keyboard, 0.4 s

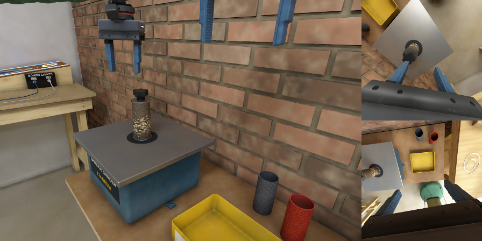R 88 -7 345, 0 100 0, 75 0 -67, 110. L -155 81 598, 0 100 0, -98 0 21, 65. Base. Camera 460, 1 36 93, 100 -3 0

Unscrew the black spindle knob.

L> d35 f5 s10 e23 x3
